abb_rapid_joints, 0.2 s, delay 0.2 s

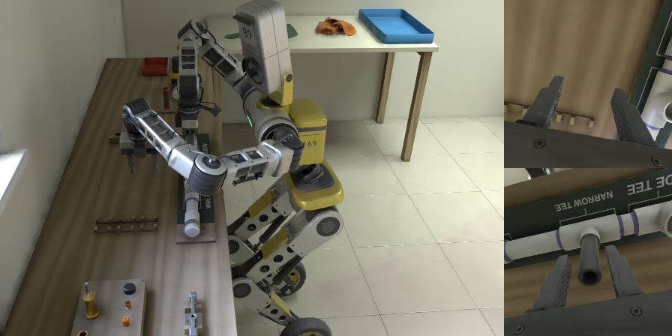R joints 135 9 -106 105 -47 75 89, 308 27 130, 0 -1 -100, 10 100 -1, 40. L joints 100 36 -79 92 105 -99 -36, 458 122 121, -1 -16 -99, -100 9 0, 55. Torso joints 221. Base. Camera 425 1508 953, -18 -84 -52, -98 20 2
T_ROB_R: MoveAbsJ [135.1,9.0,-105.6,105.1,-47.2,75.2,89.4], vmax, fine, tool0;
T_ROB_R: g_MoveTo 40.2;
T_ROB_L: MoveAbsJ [100.0,35.6,-79.0,91.6,104.7,-98.7,-36.0], vmax, fine, tool0;
T_ROB_L: g_MoveTo 55.0;
Set_torso [221.0];
Set_base [0.0,0.0,0.0];

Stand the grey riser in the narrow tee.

T_ROB_R: MoveAbsJ [139.2,9.6,-102.3,98.9,-42.1,82.9,86.1], vmax, fine, tool0;
T_ROB_L: MoveAbsJ [99.9,35.6,-79.0,91.7,104.7,-98.7,-36.0], vmax, fine, tool0;
Set_base [0.0,-0.2,0.0];
